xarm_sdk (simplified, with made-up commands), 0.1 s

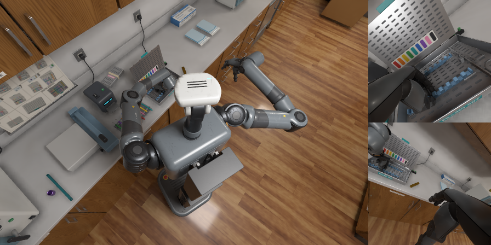R 345 -495 248, 0 0 -100, 100 0 0, 96, tips 17 -13 122, 29 106 123, 6 107 125, -18 107 121. L 577 -129 21, -5 -4 -100, -92 -38 6, 9, tips 16 -34 123, 25 -59 124, 6 -60 124, -13 -42 63. Base. Camera -150 187 1121, 36 -26 -90, -52 -85 4
right.set_servo_cartesian([344.9, -495.1, 247.9, 180.0, 0.0, 90.0])
right.set_gripper_position(850)
right.move_thumb(16.8, -12.7, 121.9)
right.move_index(29.1, 106.0, 123.5)
right.move_middle(5.6, 107.0, 124.6)
right.move_ring(-18.0, 106.8, 121.1)
left.set_servo_cartesian([576.7, -129.4, 21.1, 176.5, -1.1, -67.4])
left.set_gripper_position(76)
left.move_thumb(15.9, -34.4, 123.0)
left.move_index(24.6, -59.4, 124.1)
left.move_middle(5.6, -59.6, 123.8)
left.move_ring(-13.3, -41.6, 62.8)
base.move(0.0, 0.0, 0.0)

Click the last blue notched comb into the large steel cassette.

right.set_servo_cartesian([345.3, -495.3, 247.5, 180.0, 0.0, 90.0])
left.set_servo_cartesian([577.6, -129.0, 22.2, 176.5, -1.2, -67.4])
left.set_gripper_position(184)
left.move_thumb(16.9, -27.3, 124.0)
left.move_index(25.2, -64.9, 124.4)
left.move_middle(5.6, -65.0, 124.3)
left.move_ring(-13.4, -40.5, 67.0)
